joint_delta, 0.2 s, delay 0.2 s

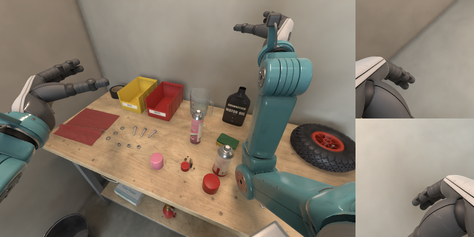R joints 34 13 12 140 -19 -75 89, 468 -404 527, 100 3 8, 1 -98 21, 80, tips 15 3 127, 21 96 127, 4 101 125. L joints 44 24 -40 139 2 -67 132, 458 22 465, 44 -90 7, -90 -44 -3, 96, tips 15 12 123, 21 -106 124, 4 -106 125. Torso joints 436. Camera 109 -33 602, 70 -30 -66, -39 -92 0

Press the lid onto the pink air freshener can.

R356502450499502581550515t500488497i500506498m500501500 L502500501501502498500500 T499
